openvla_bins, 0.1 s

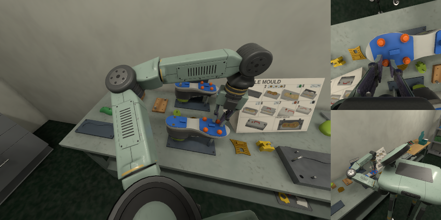R 226 40 467, 0 71 71, -92 -27 27, 17. Base. Head -12 45. Camera 1350, 0 -71 -71

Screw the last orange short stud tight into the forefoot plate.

128 128 128 128 158 158 0 128 128 128 128 128
